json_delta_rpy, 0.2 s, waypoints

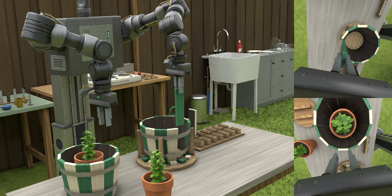R 460 -281 277, 1 1 -100, -100 0 -1, 30. L 573 62 354, -1 1 -100, -98 18 1, 11. Base. Camera 1523 -1237 684, -64 73 -22, 76 65 -4

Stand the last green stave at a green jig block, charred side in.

{"right": {"position": {"x": 0.6, "y": 0.4, "z": -0.1}}, "left": {"position": {"x": 4.4, "y": 1.1, "z": -37.9}, "rotation": {"roll": 0.8, "pitch": 2.9, "yaw": -0.1}, "grip": 0.00}, "base": {"forward": 0.1, "left": 0.0, "turn_left": 0.0}}
